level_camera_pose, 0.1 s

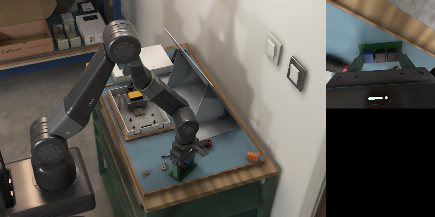R 85 1335 1185, 0 100 1, -63 0 -78, 79. Base. Camera 1370, 1 66 75, 100 -1 0
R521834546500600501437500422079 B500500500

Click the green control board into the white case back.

R521832546500600500437500422069
